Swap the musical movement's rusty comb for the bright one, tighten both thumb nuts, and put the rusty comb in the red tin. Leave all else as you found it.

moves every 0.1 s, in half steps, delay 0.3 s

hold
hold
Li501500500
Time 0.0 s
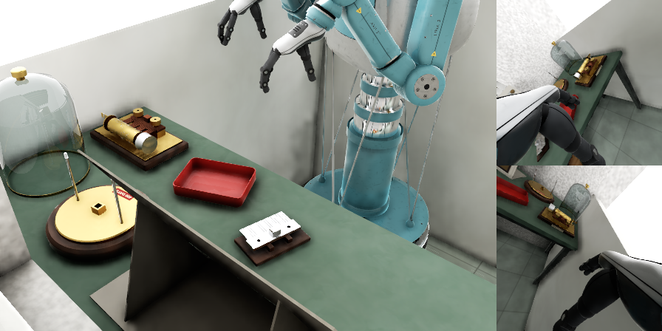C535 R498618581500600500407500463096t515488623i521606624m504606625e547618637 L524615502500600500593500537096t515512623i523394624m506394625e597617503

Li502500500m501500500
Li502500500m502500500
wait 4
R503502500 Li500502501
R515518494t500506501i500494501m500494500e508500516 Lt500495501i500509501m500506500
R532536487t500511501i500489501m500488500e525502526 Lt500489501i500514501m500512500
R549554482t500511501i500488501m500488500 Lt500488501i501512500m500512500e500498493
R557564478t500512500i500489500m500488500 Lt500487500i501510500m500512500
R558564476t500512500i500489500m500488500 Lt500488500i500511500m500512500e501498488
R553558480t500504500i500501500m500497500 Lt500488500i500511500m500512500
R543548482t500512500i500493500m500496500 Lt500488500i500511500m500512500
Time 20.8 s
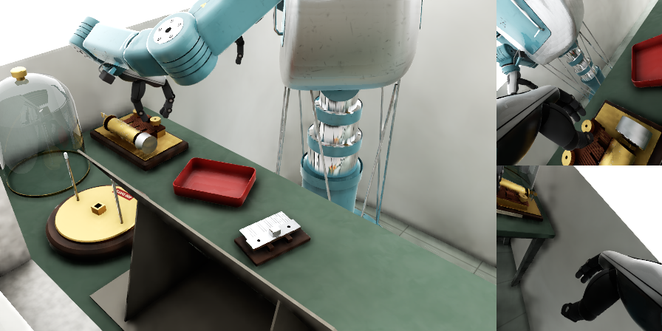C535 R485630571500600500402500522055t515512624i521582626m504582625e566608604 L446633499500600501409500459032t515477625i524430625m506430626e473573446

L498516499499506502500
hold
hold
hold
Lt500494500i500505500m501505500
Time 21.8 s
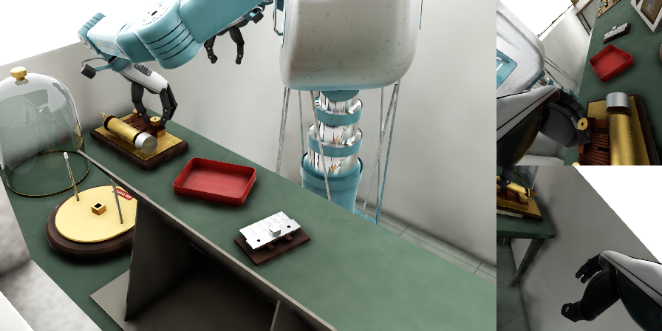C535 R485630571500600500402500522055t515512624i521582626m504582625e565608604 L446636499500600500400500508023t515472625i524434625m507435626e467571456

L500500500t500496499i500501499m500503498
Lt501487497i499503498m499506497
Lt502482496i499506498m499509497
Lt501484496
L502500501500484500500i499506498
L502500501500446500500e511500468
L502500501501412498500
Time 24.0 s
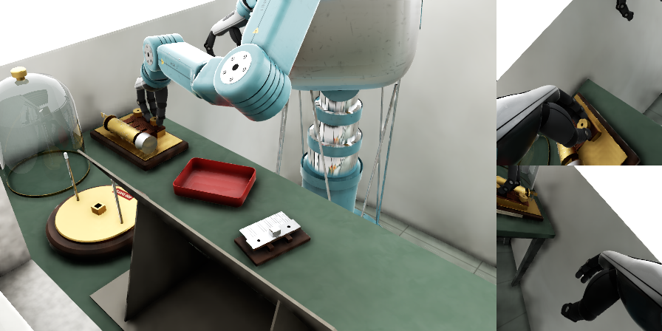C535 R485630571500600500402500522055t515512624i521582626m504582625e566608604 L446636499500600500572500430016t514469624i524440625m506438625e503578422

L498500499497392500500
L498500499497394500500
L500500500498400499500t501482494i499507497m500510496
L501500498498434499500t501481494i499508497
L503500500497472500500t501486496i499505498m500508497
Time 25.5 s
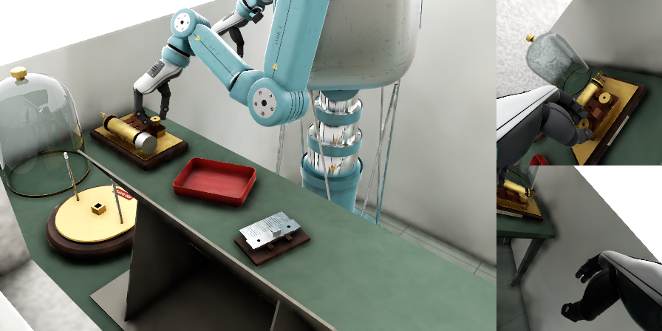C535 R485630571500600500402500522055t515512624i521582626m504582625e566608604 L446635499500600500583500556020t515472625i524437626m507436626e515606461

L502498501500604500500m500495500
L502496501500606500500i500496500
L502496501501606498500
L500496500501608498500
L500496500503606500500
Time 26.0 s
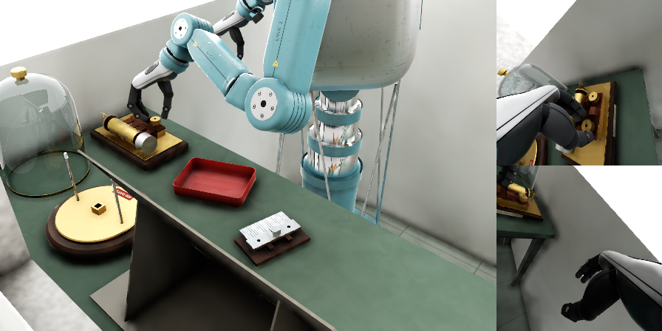C535 R485630571500600500402500522055t515512624i521582626m504582625e566608604 L446633499500600499600500494030t515476625i524431625m507430626e514599442

L500496500504604498500
L498498499502602497500
L497498498503602500500
L498498499503604500500
L499500502503604500500
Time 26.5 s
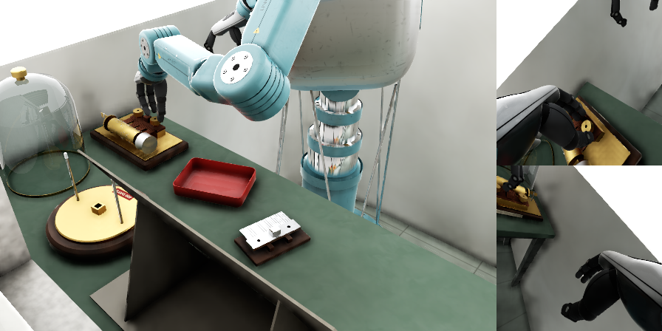C535 R485630571500600500402500522055t515512624i521582626m504582625e566608604 L446632499500600499552499415032t515476624i524430625m507430626e503579422

L500500503501606498500
L500502503501606498500
L499502502501606498500
L499502502498606499500
L502502501497606500500
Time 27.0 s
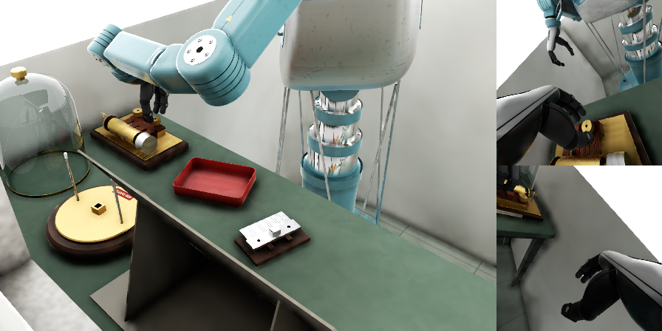C535 R485630571500600500402500522055t515512624i521582626m504582625e566608604 L446632499499600500462500408032t515476624i524430625m507430626e488575429

L502504501498606499500
L500504503498606499500e448466566
L499506502497590500500e451452548
L498512499497550500500
L500518497e489488512
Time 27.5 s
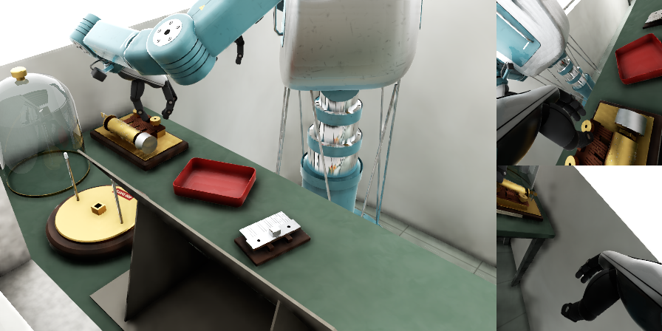C535 R485630571500600500402500522055t515512624i521582626m504582625e565608604 L446633499500600501402501478032t515476624i524430625m507430626e473575449

L501512498500502500500
hold
hold
hold
Lt500494500i500504500m500506500
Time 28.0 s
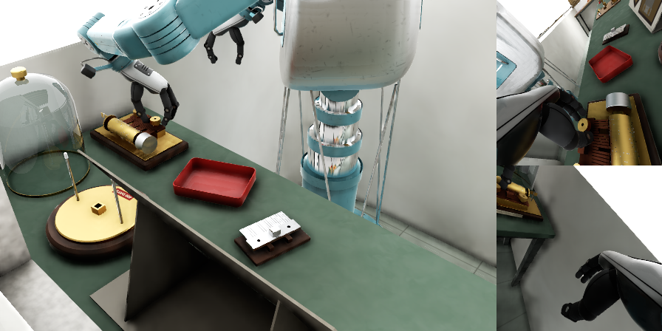C535 R485630571500600500402500522055t515512624i521582626m504582625e566608604 L446636499500600500401500510032t515476624i524430625m507430626e466569456

Li500505500
Lt500494500i500505500m500506499
Lt499500500i500505500m500506499
L500500500i500505500m500506500
Li500505500m499500500
Li500505500m500499500
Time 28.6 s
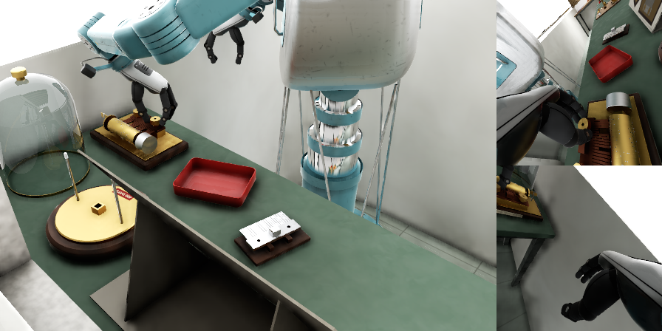C535 R485630571500600500402500522055t515512624i521582626m504582625e566608604 L446636499500600500401500510021t515472625i524435625m507436625e466569455

Lt500497499i499501500m500502499
Lt501490497i499503498m500506498
Lt501489497i499504498m500507498
L500500500500484500500t501489497i499506498
L500500500500444500500t501488497m499508497
L498500499500410500500t501486497i499507498m499508497
L498500499500398500500t501486496
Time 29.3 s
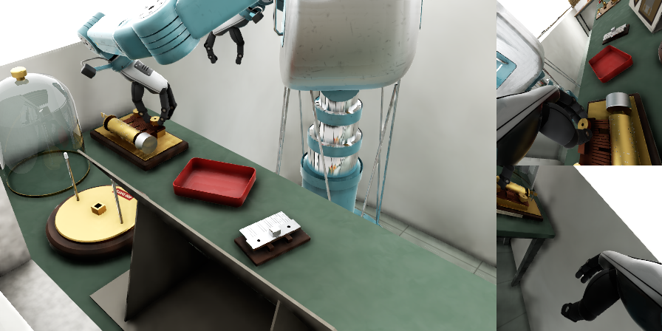C535 R485630571500600500402500522055t515512624i521582626m504582625e566608604 L446636499500600500401500510017t515471624i524439625m507438625e466569455

L498500499500396500500t501484495i498508497m500509496
L498500499500396500500t502482495i498509497m500510496e550496420
L498500499502394501500t502482494m500511495
L498500499502394501500
L498500499500396500500
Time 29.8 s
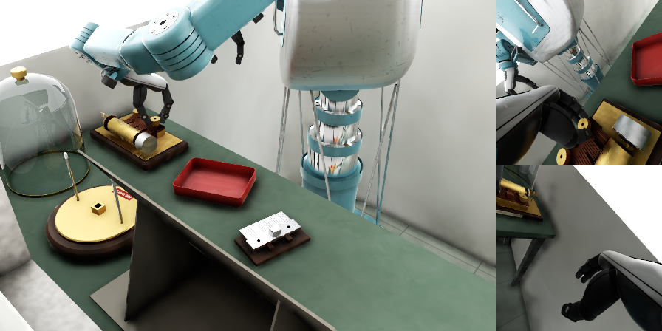C535 R485630571500600500402500522055t515512624i521582626m504582625e566608604 L446636499500600499419500441016t515470624i524440625m506438626e474571442

L500502497500400500500
L500502497500404500500
L501500498502408501500e553514470
L502502501502410501500e568552489
L503502500500404500500e576576509
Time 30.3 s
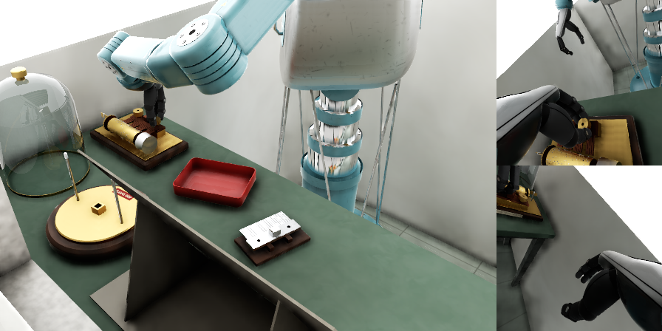C535 R485630571500600500402500522055t515512624i521582626m504582625e566608604 L446636499500600499500499400016t515470624i524440625m507438625e488568424

L501502498497398500500
L501502498499394502500
L501500498499394502500
L501500498499394502500
L501500498497394500500
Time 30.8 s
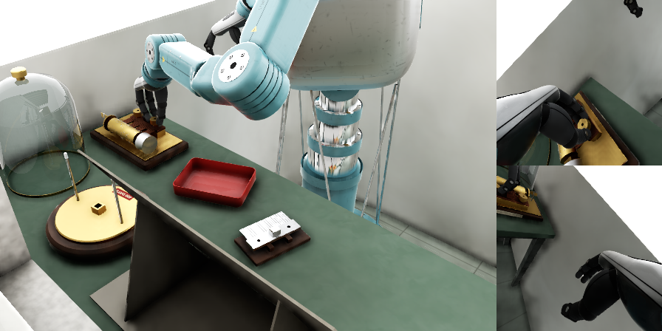C535 R485630571500600500402500522055t515512624i521582626m504582625e566608604 L446636499501600500576499435016t514470624i524441625m507438625e503580423

L501500498498394499500t504482495
L500500500498396499500
L502500501497428500500
L503500502497470500500
hold
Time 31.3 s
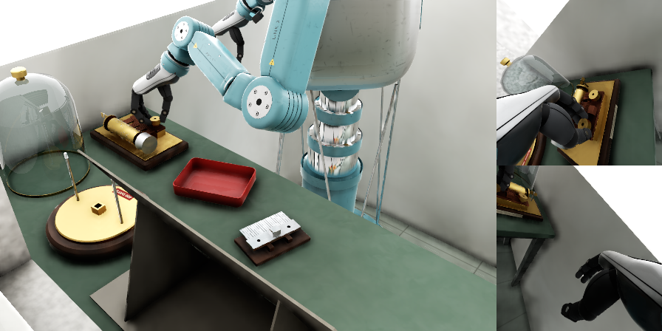C535 R485630571500600500402500522055t515512624i521582626m504582625e566608604 L446636499500600501597500525016t515470624i524440625m507439625e513601446

L502500501
hold
L502498501t501489497i499505498m499507498
L502496501t500498500i500501500m500501500
L502492501t500501500i500499500m500499500
L500488500t500502500i500499500m500499499
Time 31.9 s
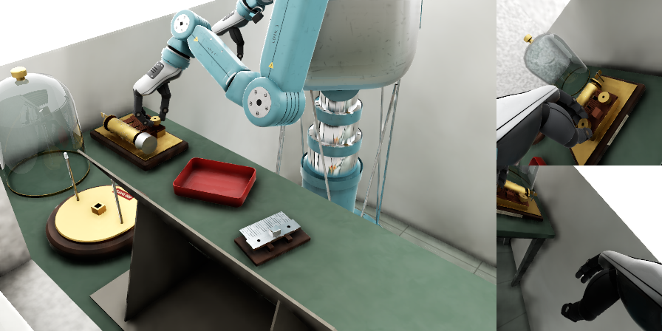C535 R485630571500600500402500522055t515512624i521582626m504582625e566608604 L446636499500600500584500554016t516470624i524440625m507439625e513605458

L500486500500514500500t500502500i499499500m500499499
L500490500500554500500t500503500i500498500m500498500e496478435
L500496500500588500500t500506500i500492500m500493500e495456394
L501498498500604500500t500504500i500493500m500494500
L501498498501606498500t500502500i499495500
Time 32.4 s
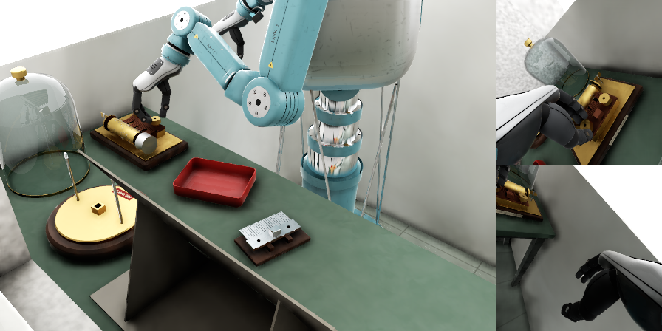C535 R485630571500600500402500522055t515512624i521582626m504582625e566608604 L446634499500600500589500546021t516473625i524438626m507436625e513605457

L500496500501606498500
L500494500503606500500
L500496500503606500500
L498496499503602500500
L497496498501598498500e434426478
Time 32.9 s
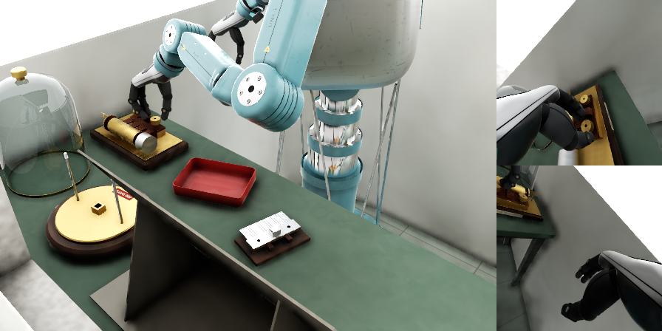C535 R485630571500600500402500522055t515512624i521582626m504582625e566608604 L446633499500600499590499457032t515477625i524430626m507430625e509589430

L497498498501596498500e433442500
L495498496501598498500
L498498499503600500500
L502500501503602500500
L499502502501604498500
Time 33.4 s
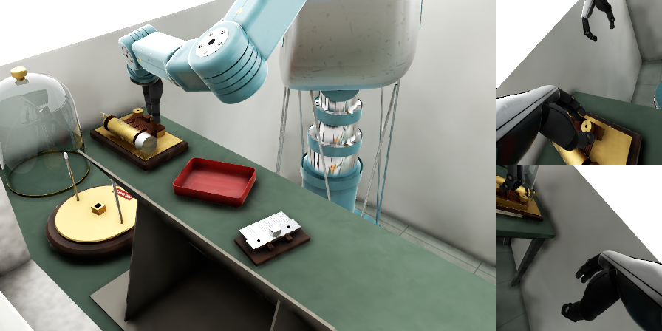C535 R485630571500600500402500522055t515512624i521582626m504582625e566608604 L446632499500600499521499402032t515477625i524430626m507430625e494570420

L499504502498606499500
L499502502498606499500
L500502500498604499500
L500504500498604499500
L500504500497604500500e456488572
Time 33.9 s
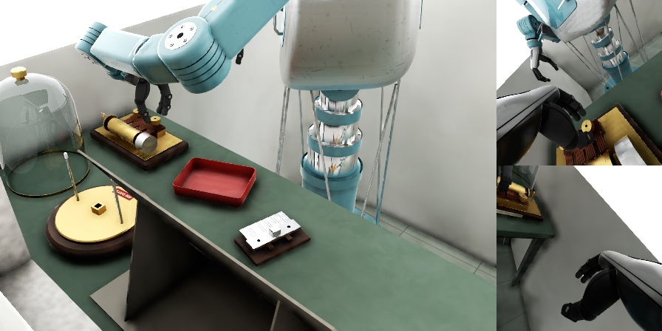C535 R485630571500600500402500522055t515512624i521582626m504582625e566608604 L446633499500600500434500425032t515477625i524430626m507430625e480572435

L498504499497598500500e462480561
L498510499497564500500
L498516499e488490519
L500514500499504502500
hold
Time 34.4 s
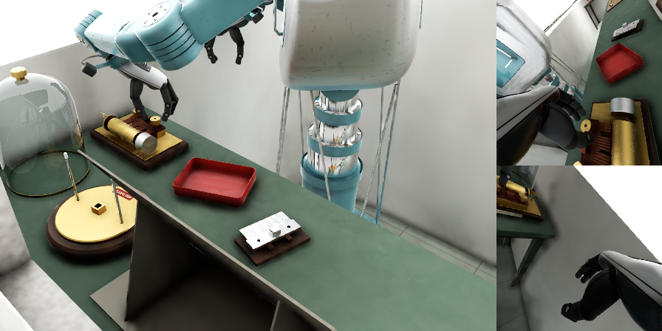C535 R485630571500600500402500522055t515512624i521582626m504582625e566608604 L446634499500600501400500505032t515477625i524430626m507430625e468570453

hold
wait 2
Lt500494500i500506500m500505500
hold
Lt500494500i500506500m500506500
Lt500495500i500506500m500506500
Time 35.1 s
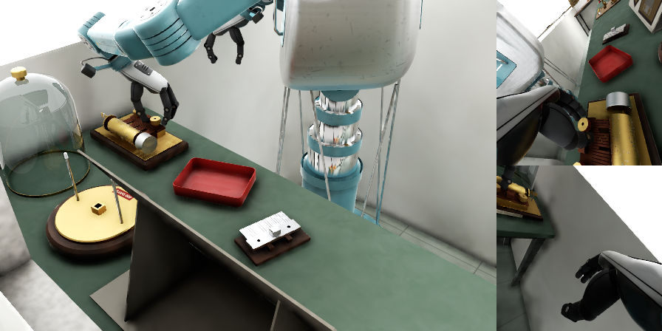C535 R485630571500600500402500522055t515512624i521582626m504582625e566608604 L446636499500600500401500510032t515477625i524430626m507430625e466569456

Lt499500500i500506500m500506500
Lt500499499i500502499m500501499
Lt500491497i499504498m499503498
L498500499t501483495i498507497m499506497
Lt502479493i498510496m499509496
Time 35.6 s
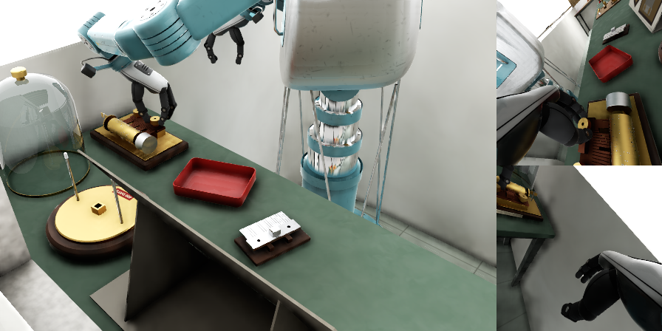C535 R485630571500600500402500522055t515512624i521582626m504582625e566608604 L446636499500600500401500510019t515472625i524438626m507438626e466569456

Lt502481494i498510497
L500500500500478500500
L500500500500436500500
L501500498500406500500
L501500498500396500500
L500500500500396500500e544500421
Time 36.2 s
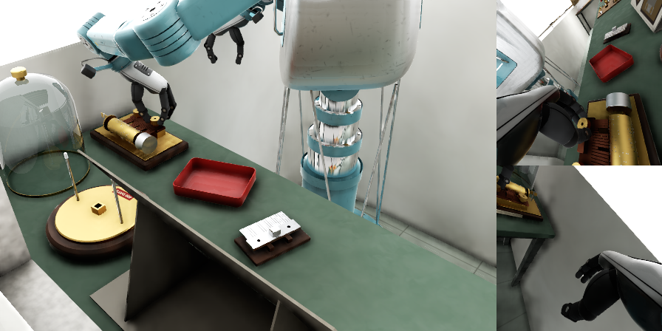C535 R485630571500600500402500522055t515512624i521582626m504582625e566608604 L446636499500600500400500505016t515469624i524439625m506438625e467570455

L500500500502396501500
L500500500502396501500
L498500499503394500500
L498500499502396501500
L500500497500402500500
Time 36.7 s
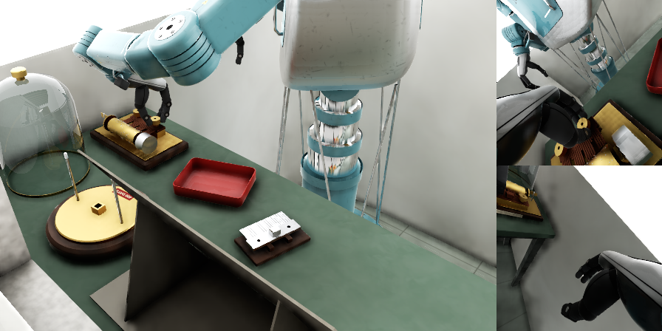C535 R485630571500600500402500522055t515512624i521582626m504582625e566608604 L446636499500600499435499424016t514469624i524439625m506438625e477571437

L501500498500404500500e548492459
L500500500502406501500e559522474
L502500501502406501500e574560495
L500502500499402502500e576580515
L500502500499396502500
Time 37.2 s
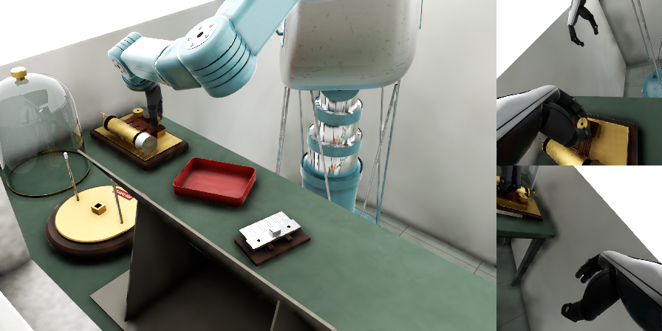C535 R485630571500600500402500522055t515512624i521582626m504582625e566608604 L446636499501600499521499402016t515469624i524438626m506438625e491568422

L498500499499392502500
L498500499499392502500
L498500499499394502500
L500500497497394500500
L500500497497394500500
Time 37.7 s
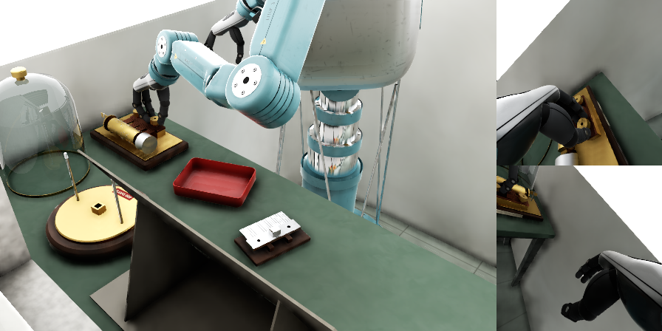C535 R485630571500600500402500522055t515512624i521582626m504582625e566608604 L446636499501600500589499455016t514469624i524438626m506438625e508587427

L498500499497404500500
L500500500497440500500
hold
hold
hold
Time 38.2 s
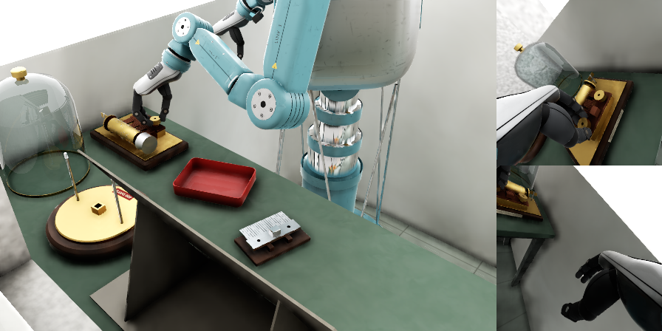C535 R485630571500600500402500522055t515512624i521582626m504582625e566608604 L446636499500600501589499546016t515469624i524439626m506439625e515605455

L501496498t502487496i499508497m500505498
L500492497t500496499i500502499m500502499
L500488497t500501500i500499500m500499500
L500484500500508500500t499501500i499499500
L500488500500544500500t500501500i499498500m500497500e495482446
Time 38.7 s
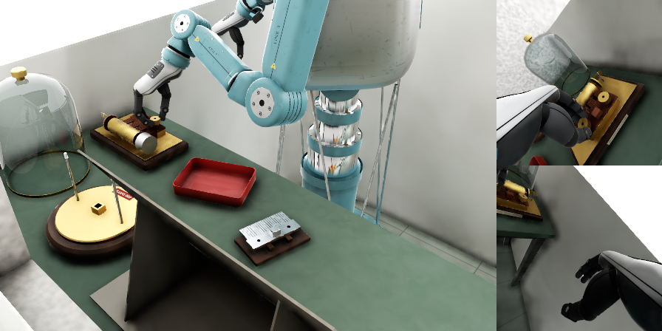C535 R485630571500600500402500522055t515512624i521582626m504582625e566608604 L446636499500600500584500554016t516469624i524438625m506438625e514606459

L500496500500582500500t500502500i500498500m500497500e497464400
L501498498500602500500t500505500i500493500m500494500
L502496501501606498500
L502496504501606498500m500496501
L502496501503606500500i500499500
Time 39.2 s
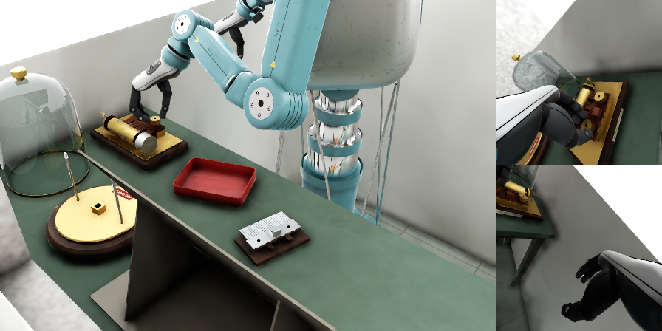C535 R485630571500600500402500522055t515512624i521582626m504582625e566608604 L446633498500600499598500519022t515472624i524435626m506435625e514602449

L503498500504606498500
L500496500504606498500
L499496502503604500500e434424471
L498496499503602500500e429434492
L497498498501600498500
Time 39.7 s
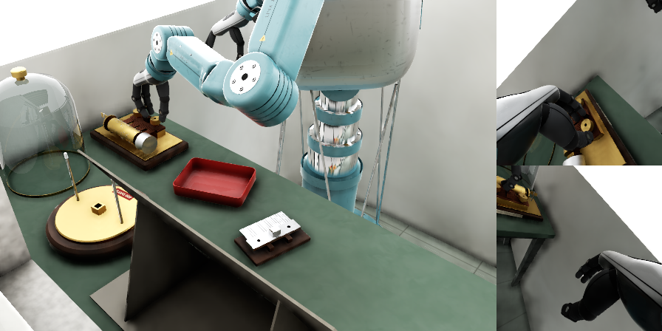C535 R485630571500600500402500522055t515512624i521582626m504582625e566608604 L446633499500600499572499430031t515476624i524430626m506430626e506582424

L496498499503598500500
L500500503504602498500
L500500503501604498500
L500502503500606500500
L502502501500606500500e438500576
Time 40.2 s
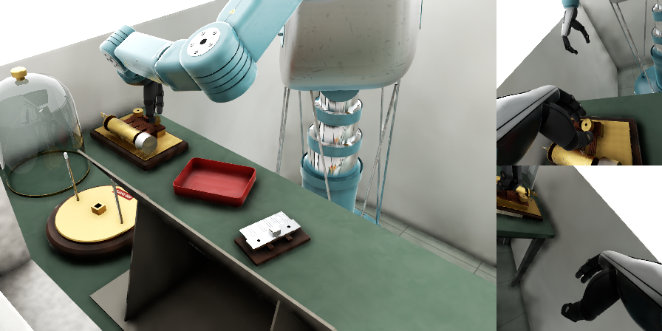C535 R485630571500600500402500522055t515512624i521582626m504582625e565608604 L446633498500600499489499401031t515476624i524430626m506430626e490571424

L502502501498604499500
L499502502498604499500
L499504502498604499500
L500504500499602502500e459478564
L500510500499572502500
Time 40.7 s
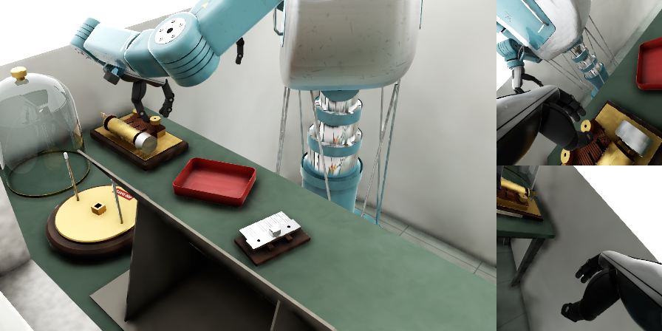C535 R485630571500600500402500522055t515512624i521582626m504582625e565608604 L446633499500600501413500451031t515476624i524430626m506430626e475573442

L498516499497530500500
L501516498
L500506500
hold
hold
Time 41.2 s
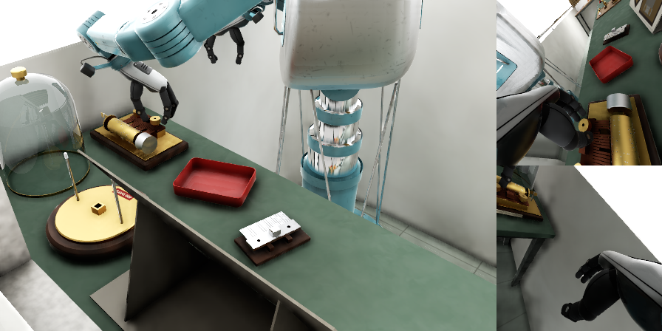C535 R485630571500600500402500522055t515512624i521582626m504582625e566608604 L446636499500600500400500510031t515476624i524430626m506430626e467570455

hold
Lt500496500i500505500m501505500
Lt500495500m501506500
Li500506500m500506500
Lt500496500i500506500m500506500
Lt500501500i500506500m500506500
Lm500501499
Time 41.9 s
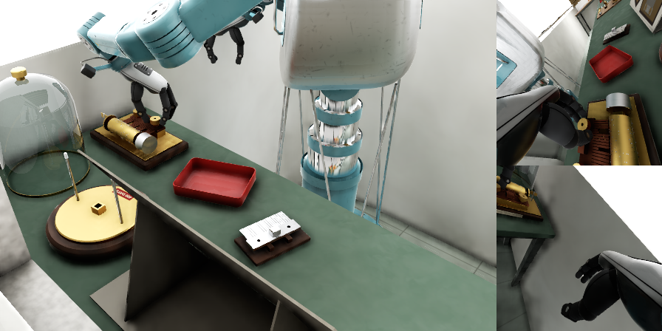C535 R485630571500600500402500522055t515512624i521582626m504582625e566608604 L446636499500600500400500509023t515472624i524434626m507435626e467570456

Lt500493499i500503499m500504498
Lt501485496i499505498m499507497
Lt501483495i499506497m499508496
Lt501487496m499507497
L500500500500486500500t502486496i499507498m500508497
L500500500500446500500e510500467
L500500500500412500500
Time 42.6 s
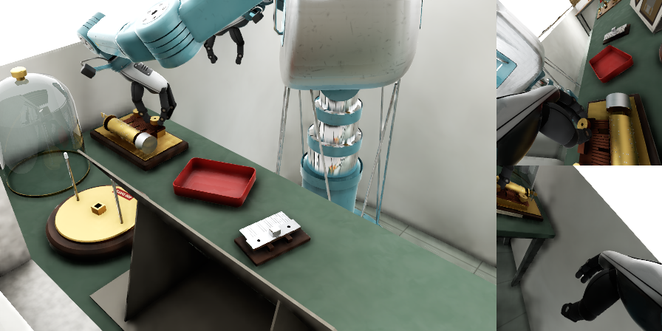C535 R485630571500600500402500522055t515512624i521582626m504582625e566608604 L446636499500600500400500509017t515470624i524439625m506438626e467570456

L500500500500398500500i498508498m500509497
L500500500502396501500t502484495i498509497m499510496
L500500500502394501500t502481495
L498500499500394500500t502480494i498510497m499510496
L498500499501394498500e556486425
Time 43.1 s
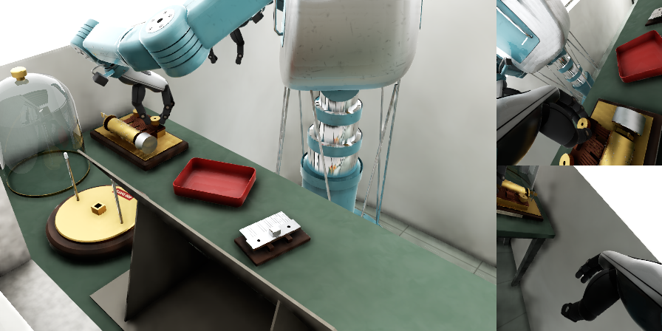C535 R485630571500600500402500522055t515512624i521582626m504582625e566608604 L446636499500600499409500458016t515470624i524439626m507438626e472571446

L498502499502396501500
L498502499502400501500
L501502498500402500500e549492454
L500502500500404500500e559522472
L502502501502406501500e575558494
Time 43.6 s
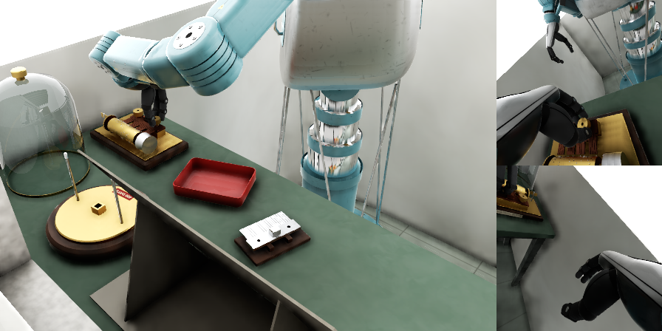C535 R485630571500600500402500522055t515512624i521582626m504582625e566608604 L446636499500600499482499402015t516469624i524439626m506439626e486570427

L502502501502402501500e582580514
L500502500500396500500
L498502499499394502500
L498502499499392502500
L500502497499392502500
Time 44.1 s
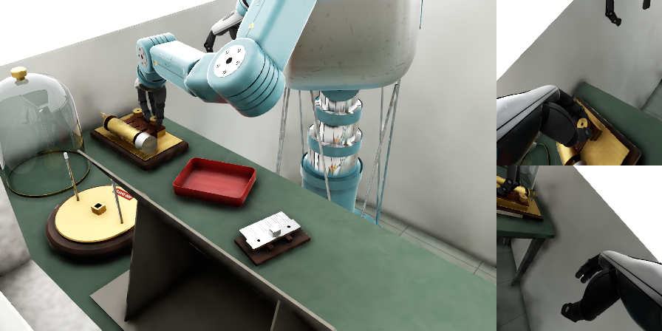C535 R485630571500600500402500522055t515512624i521582626m504582625e566608604 L446636499501600500563500423015t515469624i524440626m505439626e502578422

L500502497499392502500
L500502497498394499500
L501502498498398499500
L500500500497432500500t500481494i498510496
L502500501497472500500
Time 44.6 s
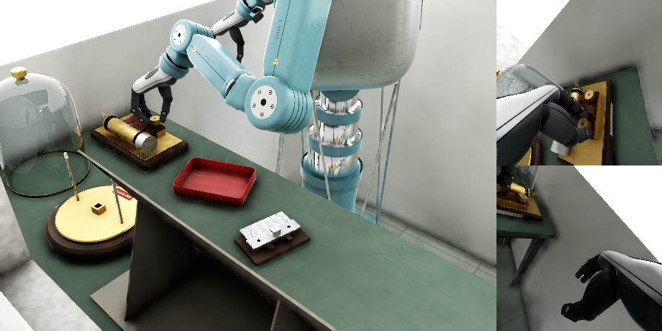C535 R485630571500600500402500522055t515512624i521582626m504582625e566608604 L446636499500600501600500507015t516469624i524440626m506439626e515600443

Lt500483495i498509497m501508497
L501502498t500487496i498507498m501507497
Lt500485495i498508497m500508496
L501500498t500491497i499505498m500505498
L501496498t500499500i500501500m499501500
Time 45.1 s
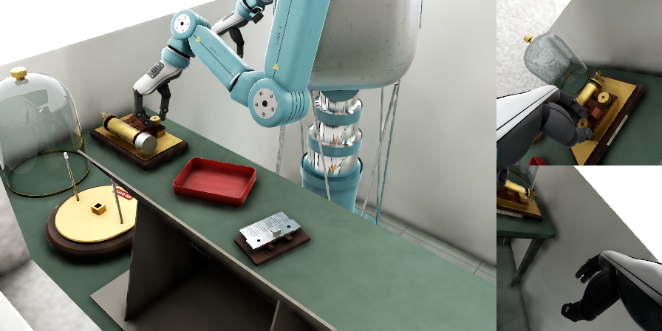C535 R485630571500600500402500522055t515512624i521582626m504582625e565608604 L446636499500600500584500554016t515470624i524439626m506439626e516606460

L501492498t500501500i500499500m500499500
L500488500t500501500i500499500m500499500
L500486500500518500500t500502500i500499500m500498500
L500490500500558500500t500502500i500498500m500497500e497478428
L500496500500592500500t500506500i499493500m500492500e496458389
L500498500500604500500t499504500m500494499
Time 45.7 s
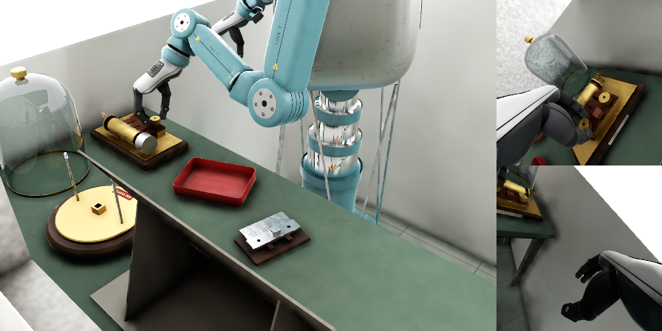C535 R485630571500600500402500522055t515512624i521582626m504582625e566608604 L446635499500600500584500554020t516472625i525437626m506437626e515606460

L500496500501606498500
L502496501503606500500
L500496500503604500500
L500496500503604500500
L498496499503604500500
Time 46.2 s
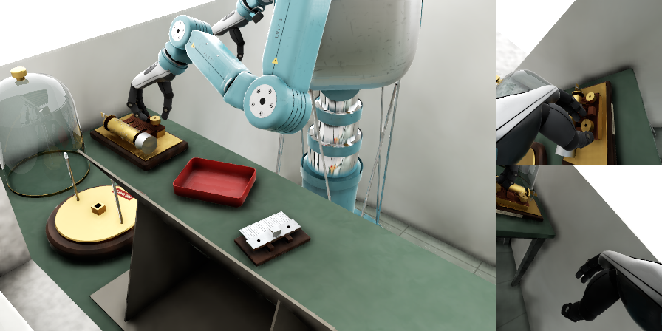C535 R485630571500600500402500522055t515512624i521582626m504582625e566608604 L446633499500600499598500482031t515476624i524430626m506430625e513595436

L497496498501602498500
L497498498501600498500
L498498499503602500500
L499500502503604500500
L499500502501606498500
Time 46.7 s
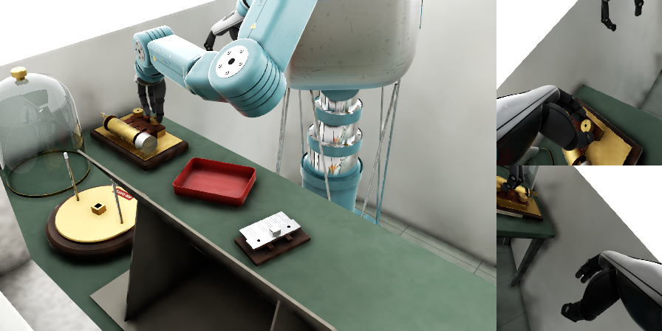C535 R485630571500600500402500522055t515512624i521582626m504582625e566608604 L446633499500600499543499410032t515477624i524430626m506430625e499575421

L500502503501606498500
L500502503501606498500
L499502502498606499500
L499502502497606500500
L499502502497606500500
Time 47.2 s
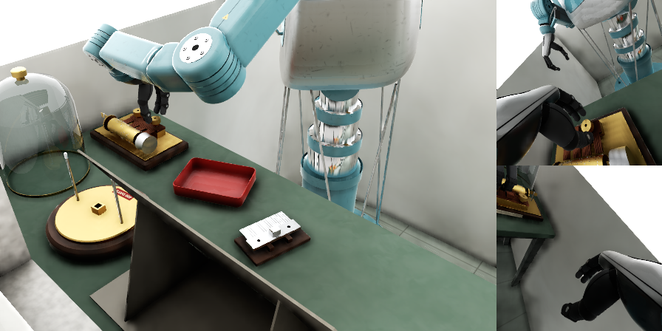C535 R485630571500600500402500522055t515512624i521582626m504582625e566608604 L446633499500600500453500412032t515477624i524430626m506430625e484576433

L502504501497606500500e448468563
L500506500497590500500e452454547
L498512499497550500500
L498516499e489488512
hold
